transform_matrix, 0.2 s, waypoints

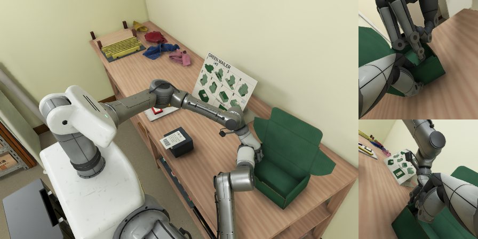R 604 1 105, 40 30 -87, 70 51 50, 0, tips 23 48 87, 19 52 135, 7 47 80, -11 44 72. L 659 9 31, 0 0 -100, -6 100 0, 3, tips 17 -42 132, 25 -60 134, 6 -62 133, -12 -63 130. Base. Camera 47 -455 1016, 37 64 -68, 79 -60 -13
right matrix: -0.588 0.700 0.405 0.604 0.809 0.508 0.296 0.001 0.002 0.501 -0.865 0.105; gripper: 0.000; thumb: 0.023 0.048 0.087; index: 0.019 0.052 0.135; middle: 0.007 0.047 0.080; ring: -0.011 0.044 0.072
left matrix: -0.998 -0.056 0.005 0.659 -0.056 0.998 -0.003 0.009 -0.004 -0.003 -1.000 0.031; gripper: 0.003; thumb: 0.017 -0.042 0.132; index: 0.025 -0.060 0.134; middle: 0.006 -0.062 0.133; ring: -0.012 -0.063 0.130
base: 0.000 0.000 0.000

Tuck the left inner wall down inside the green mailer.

right matrix: -0.588 0.701 0.404 0.605 0.809 0.508 0.297 0.001 0.003 0.501 -0.865 0.093; middle: 0.007 0.047 0.081; ring: -0.011 0.043 0.072
left matrix: -0.998 -0.056 0.001 0.659 -0.056 0.998 0.000 0.009 -0.001 0.000 -1.000 0.022; gripper: 0.000; thumb: 0.020 -0.068 0.120; index: 0.022 -0.047 0.128; middle: 0.006 -0.056 0.131; ring: -0.012 -0.062 0.129
